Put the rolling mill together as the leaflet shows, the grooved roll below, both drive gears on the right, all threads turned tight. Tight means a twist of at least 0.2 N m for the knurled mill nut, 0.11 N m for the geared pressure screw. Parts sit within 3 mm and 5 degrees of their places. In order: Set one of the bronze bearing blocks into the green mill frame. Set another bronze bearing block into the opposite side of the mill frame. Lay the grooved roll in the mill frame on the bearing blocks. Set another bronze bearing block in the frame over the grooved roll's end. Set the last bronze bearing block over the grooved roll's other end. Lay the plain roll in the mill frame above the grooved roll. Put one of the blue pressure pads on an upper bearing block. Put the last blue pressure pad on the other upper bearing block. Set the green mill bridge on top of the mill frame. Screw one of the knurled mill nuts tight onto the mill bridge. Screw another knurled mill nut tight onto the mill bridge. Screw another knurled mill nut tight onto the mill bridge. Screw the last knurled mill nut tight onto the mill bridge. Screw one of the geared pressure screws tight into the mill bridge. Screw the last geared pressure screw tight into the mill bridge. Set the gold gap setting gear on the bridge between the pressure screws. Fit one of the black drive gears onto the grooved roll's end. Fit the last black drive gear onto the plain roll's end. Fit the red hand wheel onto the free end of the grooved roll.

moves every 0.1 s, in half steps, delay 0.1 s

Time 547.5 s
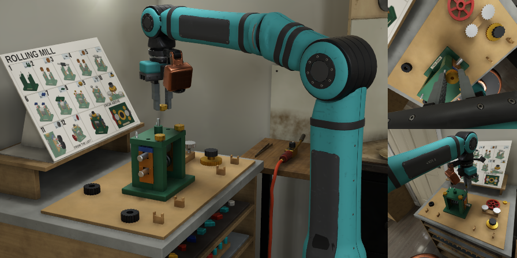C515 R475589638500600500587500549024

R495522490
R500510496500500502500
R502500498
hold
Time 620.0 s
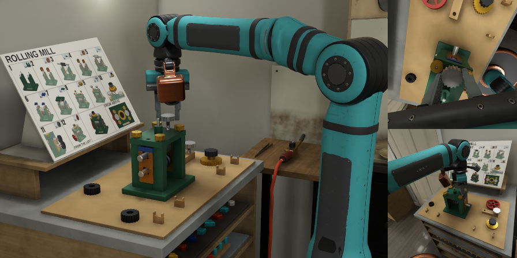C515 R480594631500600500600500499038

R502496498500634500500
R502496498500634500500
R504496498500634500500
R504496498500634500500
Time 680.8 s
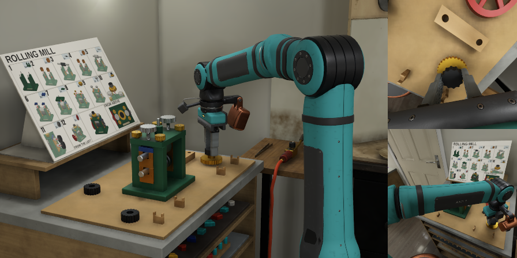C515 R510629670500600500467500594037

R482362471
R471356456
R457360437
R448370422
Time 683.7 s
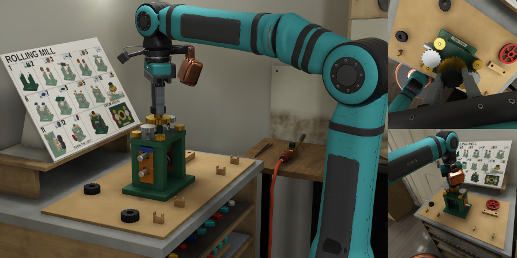C515 R474586619500600500473500596037

R502508498
R502508498
R502506498
hold
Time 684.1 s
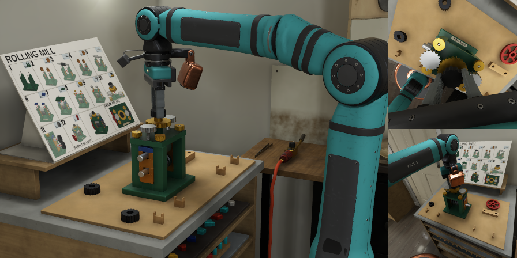C515 R474588619500600500473500596037

hold
R502496498
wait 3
R502498498500500500511
hold
hold
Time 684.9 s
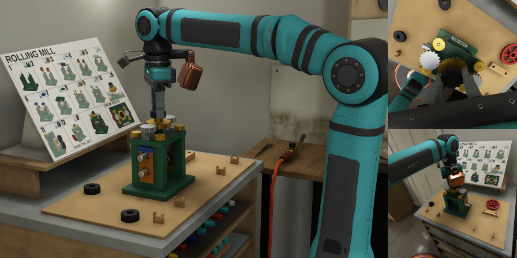C515 R474589619500600500473500596040

hold
R502496498
R502486498
R502470498
R500448494500502502500
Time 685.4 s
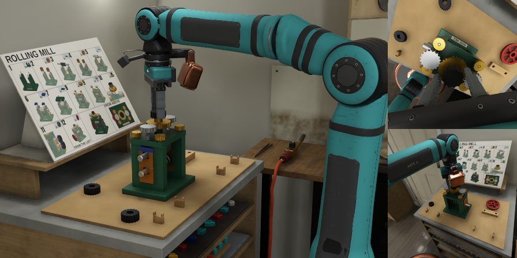C515 R474588619500600500473500596048

R497432484500504502503
R488440453500506506500
R482466415501508510500
R473504382501512516500
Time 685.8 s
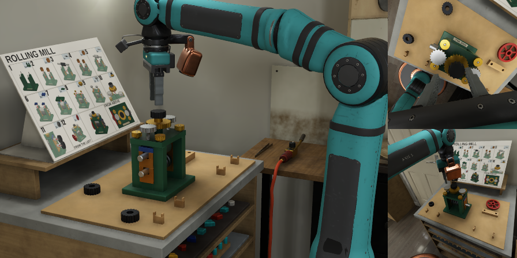C515 R473578615498600500475500597051

R468536366499516520503
R464564364498520524500
R464582370496520526500
R467598380496520526500
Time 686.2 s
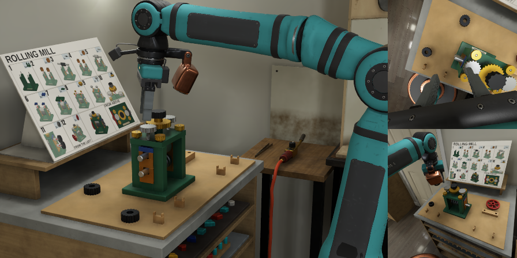C515 R467585593487599501485497599054

R470610392496520526500
R475624406494520525500
R478632421494518525500
R483636439495514520500
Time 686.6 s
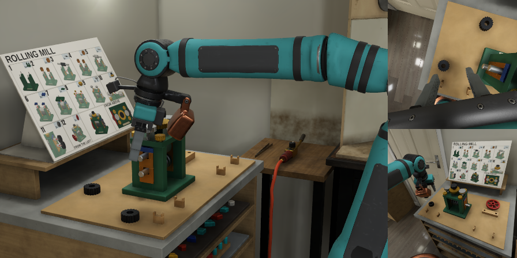C515 R461604575472596502498498600054

R489632457497510514500
R496608476497506508500
R499578488
R502540496
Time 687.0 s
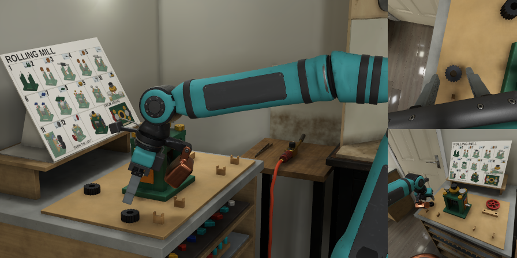C515 R459625568465594502504500600054

hold
R502502500
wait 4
R502500500
hold
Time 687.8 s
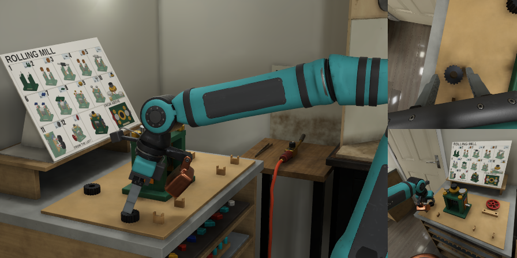C515 R459629568464593501504500600054

hold
hold
R502514500
R502528500
R502536500
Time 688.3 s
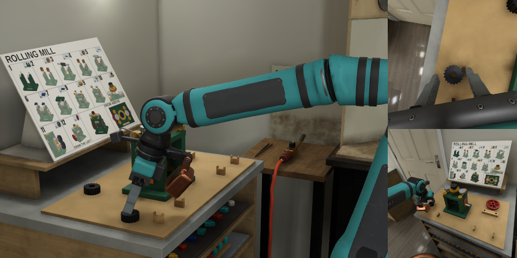C515 R459630568464593501504500600054

R502530500
R502518500
R502508500500500500460
R502500500500500500460
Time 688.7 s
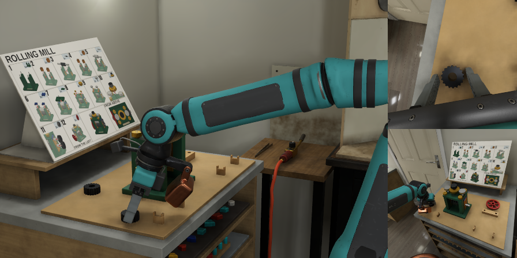C515 R459635568464593501504500600054

R502498500500500500460
R502498500500500500490
R502496500500500500490
R502484500500500500490
R502470500504498500500
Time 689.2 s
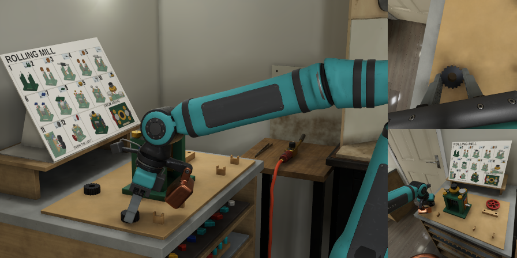C515 R459636568464593501504500600039

R502462506515490491500
R503462514531480480500
R502466530551466460500
R503470542568454443500
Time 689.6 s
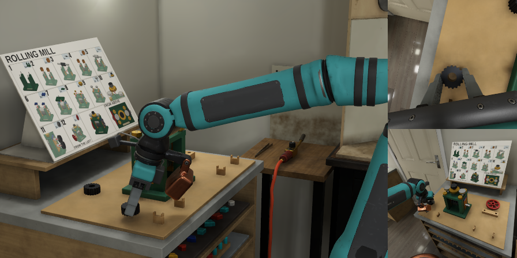C515 R459631569469595507499493600039

R502474550575446428500
R502476554574444418500
R502478554570446411500
R504478552563450405500
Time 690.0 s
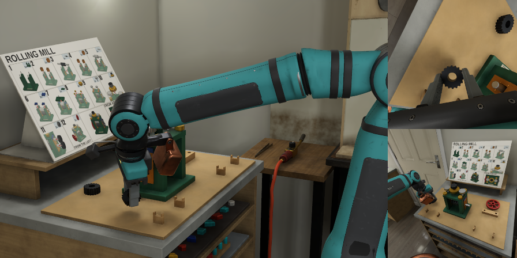C515 R460627577498592540461462584039

R504476552559456399500
R504476552552462396500
R506478552545472402500
R506482548536480415500
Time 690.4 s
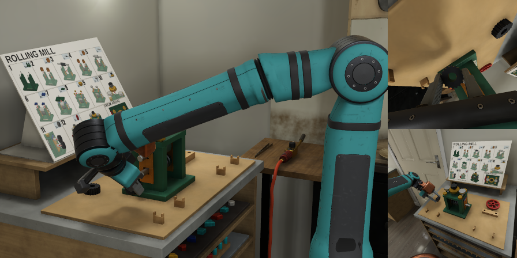C515 R460623586529563572420474555039

R509486541522490444500
R511492535512494471500
R512496523
hold
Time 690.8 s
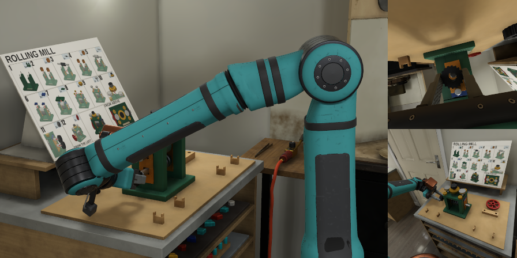C515 R461621593542536583411500545039

hold
hold
hold
R504498504
R507498508
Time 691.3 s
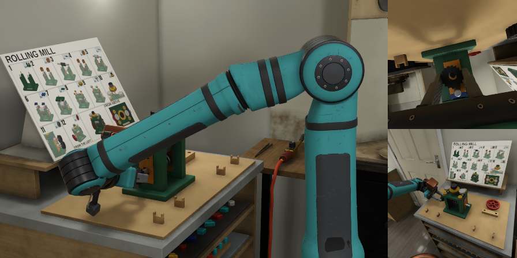C515 R462621595541535584410500544039

R509498511
R507498510
R507498508
R504498506
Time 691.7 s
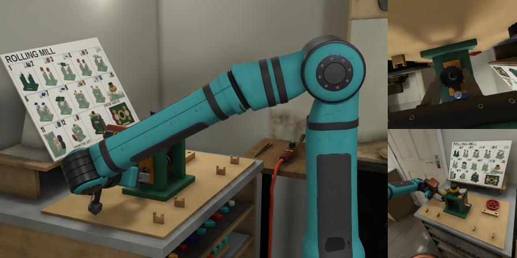C515 R463621597541536584410500544039

R505498508
R505496508
R507496510
R507496510
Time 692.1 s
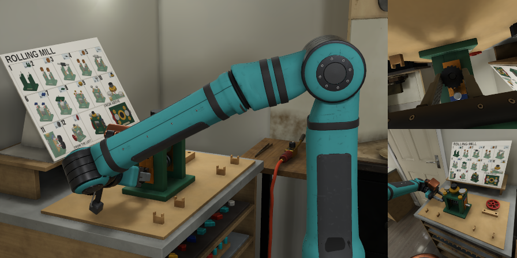C515 R463621598541536584410500544039

R509498511
R507498512
R509498513
R507498512
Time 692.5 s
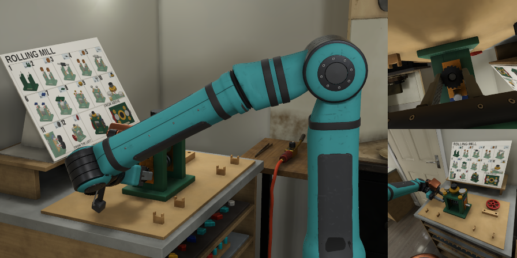C515 R465621600541536584410500544039

R509496511
R507496512
R507496512
hold
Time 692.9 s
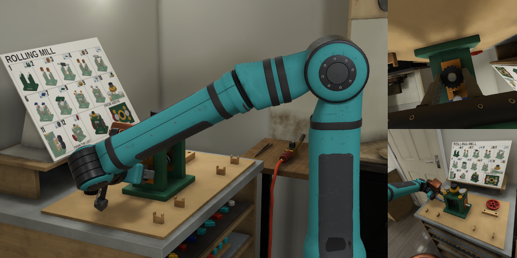C515 R466621602541536584410500544039

R504498502
hold
hold
hold
R502498500500502500511
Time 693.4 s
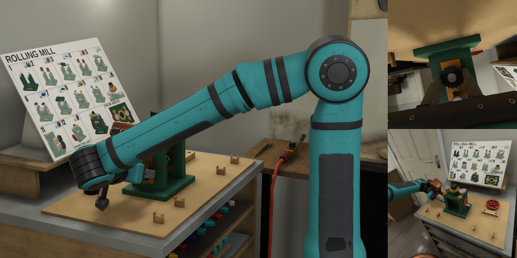C515 R466621602541536584410500544039

hold
hold
hold
R500498496
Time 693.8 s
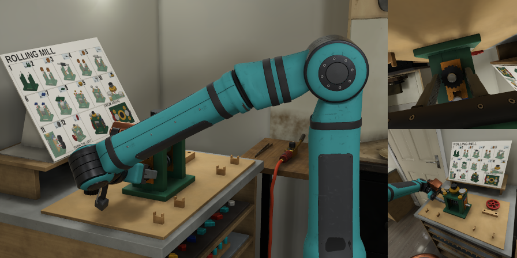C515 R466621602542536584411500545050

R493498482
R484498467498498500500
R472500452492492501500
R460502453480482499503
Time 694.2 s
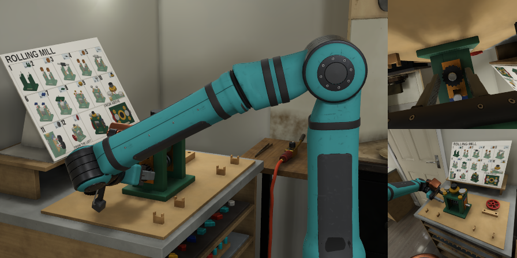C515 R464621599541536584410500544050

R441504466466466499500
R427504491454448497500
R421504514450434498500
R426504530454424499500
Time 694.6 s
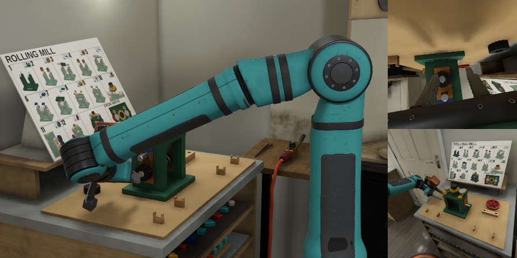C515 R453622594524553581403509523053

R431504539460418503500
R433504545468414506500
R434504551479412510500
R436504553487416513500
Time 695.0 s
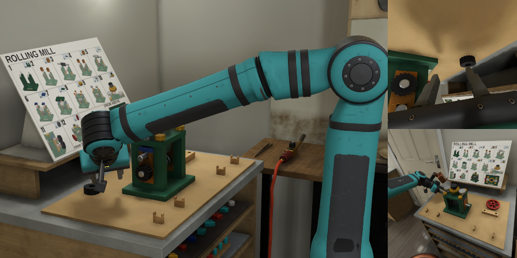C515 R441623601487571569404508474053

R444508550495432514500
R457510545499452512500
R472518532501474508500
R486522521
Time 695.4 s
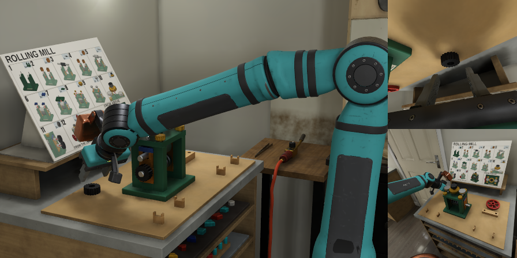C515 R431625609458572556420501440053

R497516510500496504500
R500506504
hold
hold
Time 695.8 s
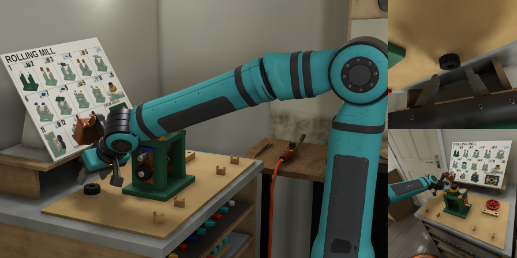C515 R430628611455571555422500437053

hold
R502514498
R504530498
R504538498
R502532500
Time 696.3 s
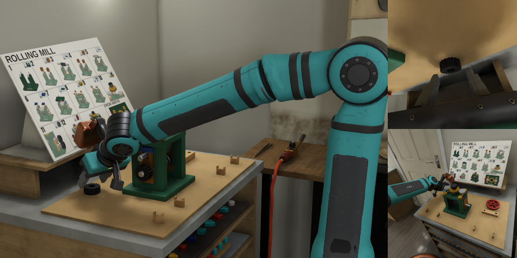C515 R430631611455571555422499437053

R502520500
R502508500500500500460
R502500500500500500460
R502496500500500500460
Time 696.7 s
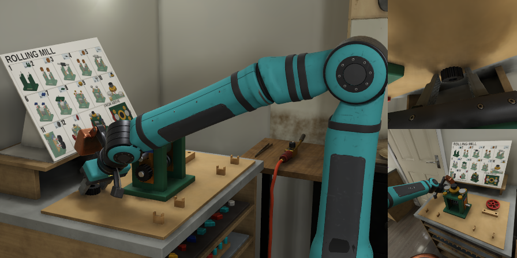C515 R430635611455571555422500437040

R502496500500500500490
R502494500502500500490
R502480498502500500490
R502464498502498498500
R506450494505492488500
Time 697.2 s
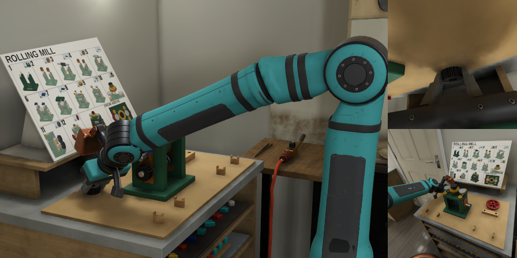C515 R430635611456570555422500437039

R515448489512482471500
R529452480524466444500
R540456471532450419500
R547462464535436401500
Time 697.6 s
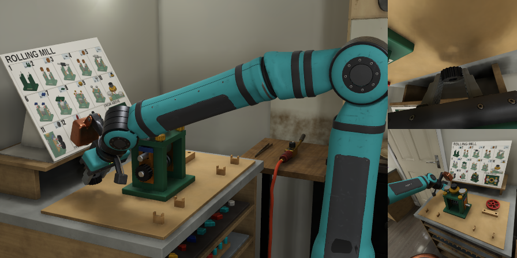C515 R433626609464574556433522429039

R549466464530430391500
R549468464524426388500
R550472466518424386500
R552472466510424385500
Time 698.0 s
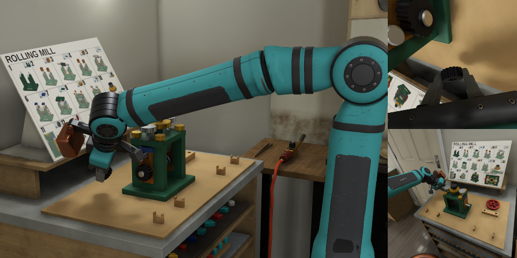C515 R441620603489579560495560420039

R554472468503426383500
R556470466495426382500
R560468465487430385500
R560468467484440399500
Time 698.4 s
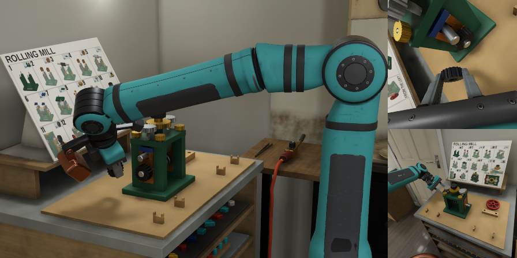C515 R449616598513577562559544433038

R558470474484456421500
R549478488490474451500
R540484503494488476500
R525492508
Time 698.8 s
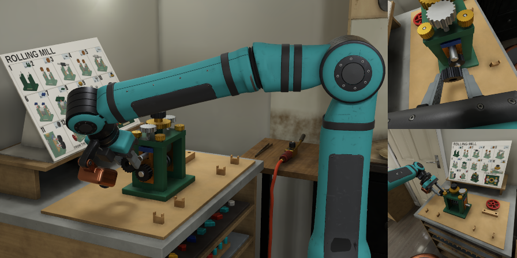C515 R459611593532571562589500454038

hold
hold
R502498500502500500500
hold
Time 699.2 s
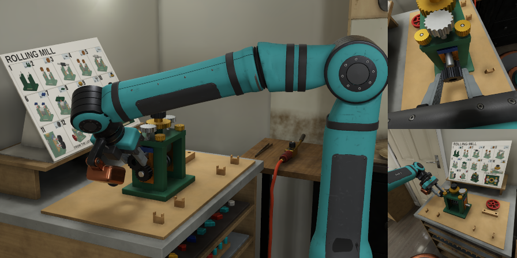C515 R462611594533571562589497456038

hold
R502496500
R502496504502500506500
R505494510505500512500
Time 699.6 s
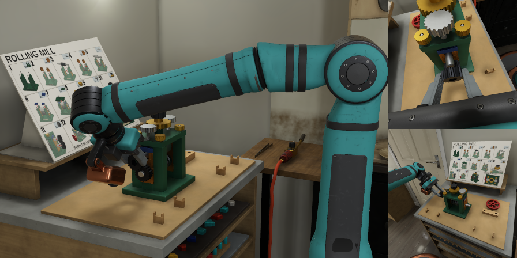C515 R462611594533570563590497456038

R507494512507500514500
R507496510
R505498508
R504498506
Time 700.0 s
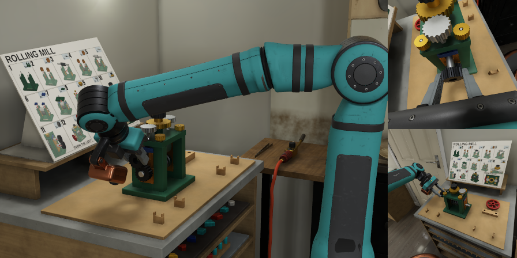C515 R462610596529570565589504455038

R504498506
R504498504
R504498506
R507498508
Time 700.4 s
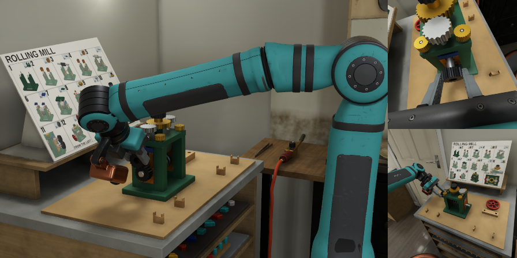C515 R463610597529570565589504456038

R507496510
R509496511
R507496512
R509498511
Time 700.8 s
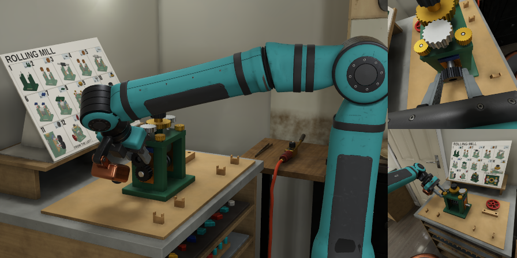C515 R464610599529570565589504456038

R507498512
R509496511
R507496512
R507496510
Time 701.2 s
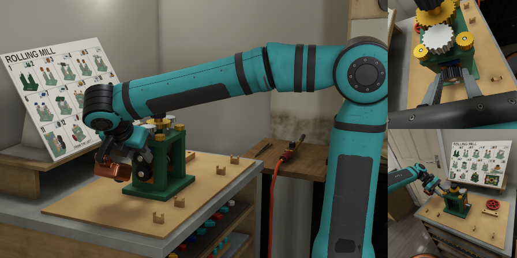C515 R465610601529570565589504455038

R505498508
hold
hold
hold
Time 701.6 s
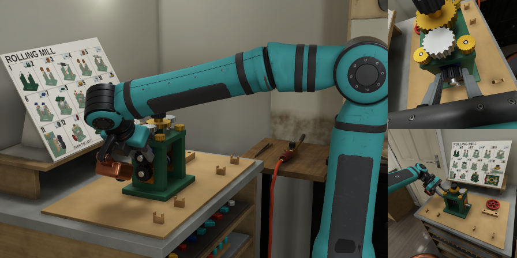C515 R465610602529570565589504455038

R502498498500500500511
hold
hold
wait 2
R497498488
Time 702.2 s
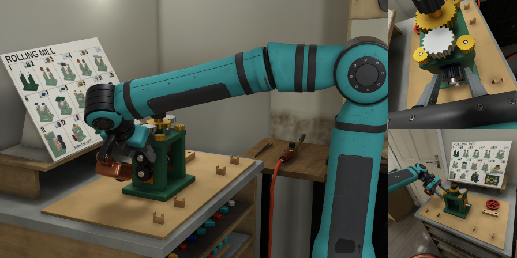C515 R465610602529570565589504455049

R490496475500500500503
R476494454
R464490443500500500507
R445474458
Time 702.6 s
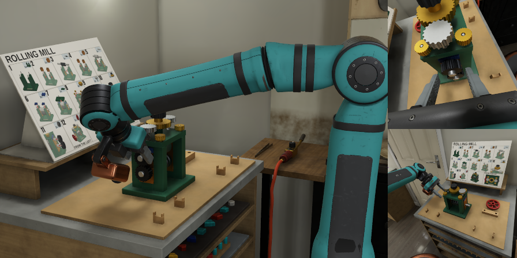C515 R463610597529570565589504455059

R427452491500500500509
R423432542
R428424584500500500509
R446426616500502502500
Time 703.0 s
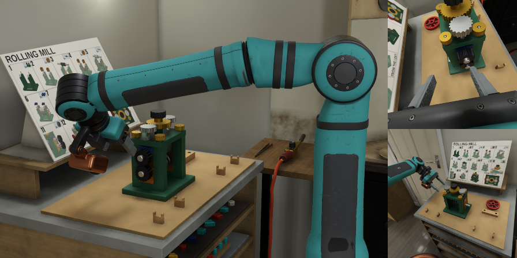C515 R450602597529570565589504456077

R464434635500504506509
R483450646506514526500
R497462653510528551509
R513480653512544577500
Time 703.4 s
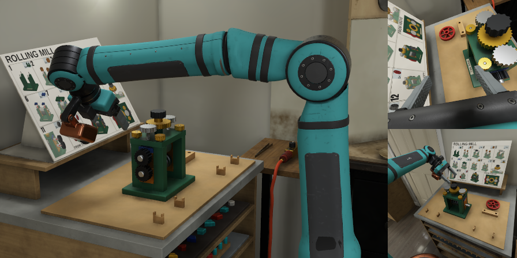C515 R444591623525573564585516449095

R525492651511556595508
R537508644508564606500
R544520633502570610500
R551532621494572611500
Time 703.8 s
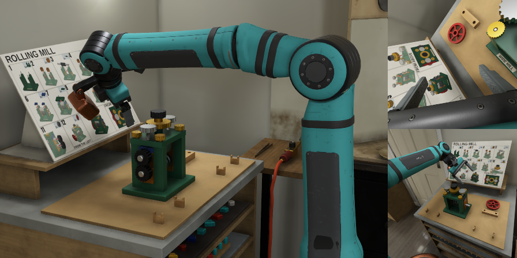C515 R449592649503578562539556427103

R556540610488572611500
R562552604480572610500
R567564597474572608503
R571580591470568605500
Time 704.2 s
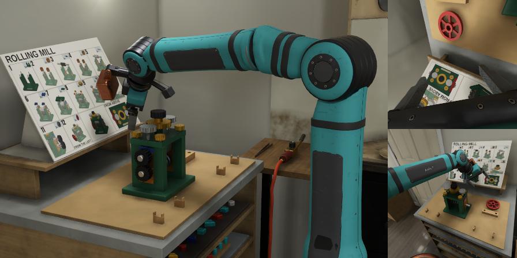C515 R457599665481579558475554419104

R572594583467564597500
R565604567470552580500
R556608552474538560500
R538594531485522535500
